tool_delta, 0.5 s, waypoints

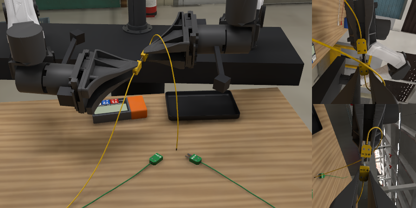R -43 320 604, 99 2 -11, -1 -96 -27, 15. L -10 310 638, -100 2 1, -2 -97 -26, 15. Camera 483, 0 55 83, 100 0 0

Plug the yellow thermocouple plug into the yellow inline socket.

R503499499500502500490 L501500501500501500490
